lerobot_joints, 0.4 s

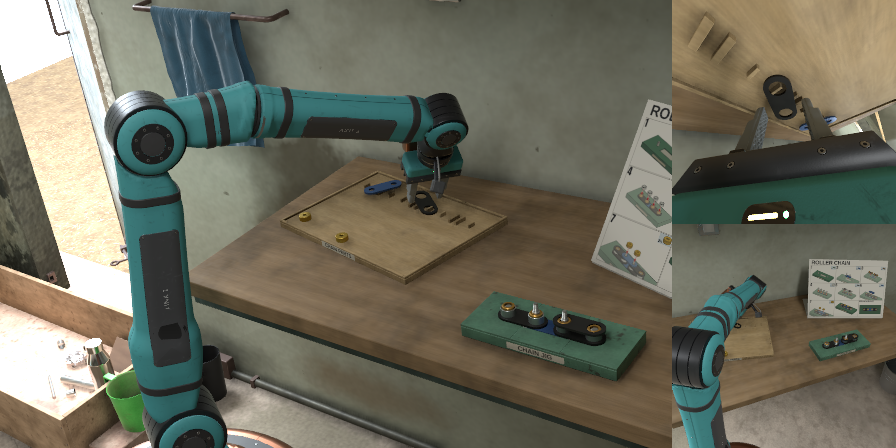R joints 17 2 107 31 74 -91, 664 -66 904, 13 47 -87, -91 40 8, 49. Camera -495 -1451 1809, 49 74 -46, 78 -61 -14
{"j1.pos": 16.6, "j2.pos": 1.6, "j3.pos": 106.9, "j4.pos": 30.6, "j5.pos": 74.3, "j6.pos": -90.7, "grip.pos": 45}

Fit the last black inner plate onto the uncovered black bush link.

{"j1.pos": 16.6, "j2.pos": 1.9, "j3.pos": 107.8, "j4.pos": 30.7, "j5.pos": 73.3, "j6.pos": -91.3, "grip.pos": 45}
